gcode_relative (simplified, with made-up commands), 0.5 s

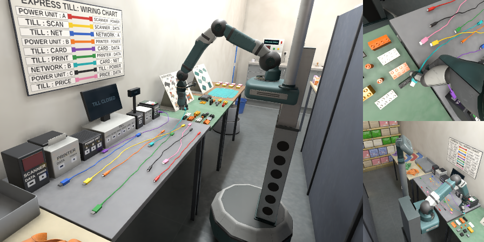R 565 34 870, 19 -57 -80, -21 77 -60, 0, tips 49 46 118, 21 47 121, 5 36 70. Base. Camera -40 1382 1343, 38 -85 -36, -90 -43 5

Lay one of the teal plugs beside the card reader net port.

G91 G1 X41.2 Y57.3 Z10.6 A-1.7 B-2.9 C33.3 S0.0
